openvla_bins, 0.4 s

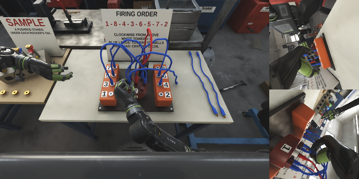R -25 -30 502, 27 -74 62, -96 -22 15, 8, tips 16 36 124, 24 59 125, 6 59 125, -10 43 56, -22 41 51. L -338 -90 565, 67 -20 72, -64 -65 42, 40, tips 15 -19 125, 24 -74 125, 6 -74 126, -10 -40 66, -22 -40 59. Base. Head 0 57. Camera 1428, 0 -54 -84

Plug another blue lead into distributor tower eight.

128 129 129 128 128 128 0 128 128 128 128 128 128 128 128 128 128 128 128 128 128 128 128 128 128 128 128 128 107 128 128 128 128 128 128 128 128 128 128 128 128 128 128 128 128 128 128 128 128
